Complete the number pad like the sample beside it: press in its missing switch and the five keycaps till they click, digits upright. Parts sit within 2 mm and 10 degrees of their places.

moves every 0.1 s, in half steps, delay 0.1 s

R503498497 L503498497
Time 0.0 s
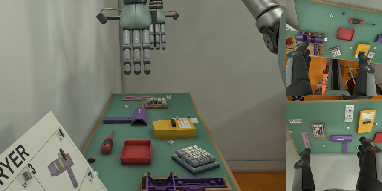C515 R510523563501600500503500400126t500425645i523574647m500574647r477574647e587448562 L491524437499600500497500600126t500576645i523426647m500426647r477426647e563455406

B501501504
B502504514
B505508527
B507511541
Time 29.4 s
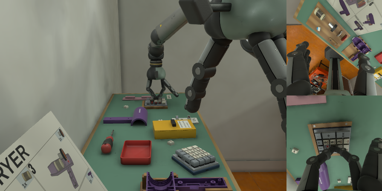C515 R511587595500600500600500498000t500492645i523598633m500505646r477599633e558475542 L523524328499600500441500581126t500576645i523426647m500426647r477426647e600455343

R504512499t500506498m500492497
R504518499t500508497m500489496r500499501
R503522499t500509496i500498501m500488495r500498502
R503524499t500510496i500497502m500487495r500497502
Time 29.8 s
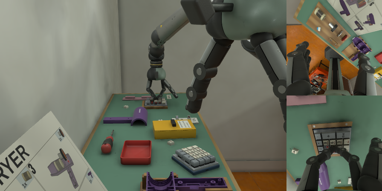C515 R512587595499600501600501498000t500491645i523596635m500505646r477596635e558476542 L524524328499600500441500581126t500576645i523426647m500426647r477426647e600455343

Rt500511495i500495503m500485494r500496503
Rt500512495i500493504m500484493r500496503
Ri500493504r500495503
R503518497i500495503
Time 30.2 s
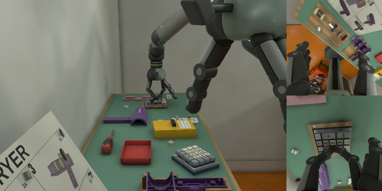C515 R511588595499600500600501498000t500491645i523591638m500505646r477592638e558476542 L524524328499600500441500581126t500576645i523426647m500426647r477426647e599455344

R503502497t500505497i500502499m500492496r500501499
R503484499t500493499i500510494m500507500r500510493
R504466499t500485500i500513491m500518501r500512491
R505450498t500485500i500512491m500518501r500510492
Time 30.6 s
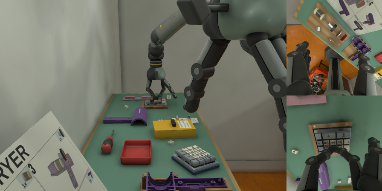C515 R511586596500600500600500498000t500489644i523593637m500507645r477594636e558475542 L523524329500600499441500581126t500576645i523426647m500426647r477426647e599455344

R505444498i500506495
R503446499t500494500
R502458501i500503497m500502500r500504496
R500474500
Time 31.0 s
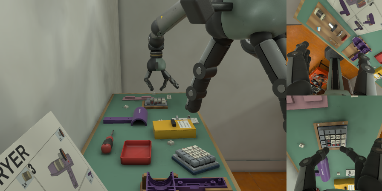C515 R512575595500600500600500498028t500477645i523601631m500523647r477599632e560469539 L523524328499600500441500581126t500576645i523426647m500426647r477426647e600455343

R502486501
Ri500503497r500502498
hold
hold
Rr500502498
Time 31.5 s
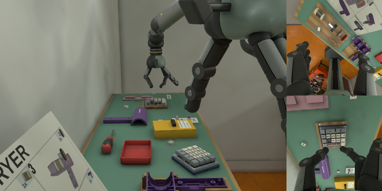C515 R511572595500600500600500498029t500476645i523600631m500523647r477598633e560467538 L523524328499600500441500581126t500576645i523426647m500426647r477426647e600455343

Rr500505496
R502500501
hold
R503500499
Rr500502498
hold
